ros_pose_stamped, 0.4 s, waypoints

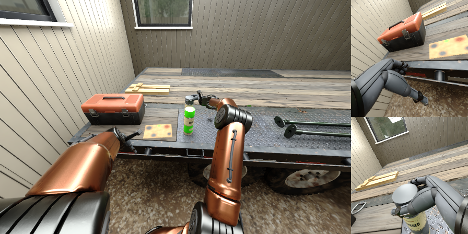R 564 -653 1009, 84 36 -41, 40 -92 0, 72, tips 18 -2 104, 21 82 105, 5 83 105, -10 81 102. L 478 -143 966, 0 -33 -94, -100 0 0, 81, tips 13 10 103, 18 -89 104, 3 -89 105, -11 -90 102. Camera 46 -58 1418, 61 -53 -59, -66 -75 0
right_pose: {position: {x: 0.5640, y: -0.6526, z: 1.0090}, orientation: {x: -0.821, y: -0.171, z: -0.534, w: 0.111}}
right_gripper: {position: 0.0719}
right_thumb: {thumb_x: 0.0176, thumb_y: -0.0021, thumb_z: 0.1044}
right_index: {index_x: 0.0205, index_y: 0.0822, index_z: 0.1053}
right_middle: {middle_x: 0.0053, middle_y: 0.0826, middle_z: 0.1050}
right_ring: {ring_x: -0.0095, ring_y: 0.0810, ring_z: 0.1023}
left_pose: {position: {x: 0.4780, y: -0.1431, z: 0.9664}, orientation: {x: 0.698, y: -0.697, z: 0.118, w: 0.119}}
left_gripper: {position: 0.0806}
left_thumb: {thumb_x: 0.0126, thumb_y: 0.0103, thumb_z: 0.1033}
left_index: {index_x: 0.0177, index_y: -0.0890, index_z: 0.1043}
left_middle: {middle_x: 0.0034, middle_y: -0.0895, middle_z: 0.1053}
left_ring: {ring_x: -0.0106, ring_y: -0.0901, ring_z: 0.1021}

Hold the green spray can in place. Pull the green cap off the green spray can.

right_pose: {position: {x: 0.5369, y: -0.6592, z: 1.0524}, orientation: {x: -0.821, y: -0.170, z: -0.534, w: 0.112}}
right_gripper: {position: 0.0806}
right_thumb: {thumb_x: 0.0132, thumb_y: -0.0114, thumb_z: 0.1034}
right_index: {index_x: 0.0186, index_y: 0.0895, index_z: 0.1044}
right_middle: {middle_x: 0.0033, middle_y: 0.0896, middle_z: 0.1050}
right_ring: {ring_x: -0.0106, ring_y: 0.0897, ring_z: 0.1023}
left_pose: {position: {x: 0.4686, y: -0.2331, z: 0.9565}, orientation: {x: 0.672, y: -0.672, z: 0.222, w: 0.219}}
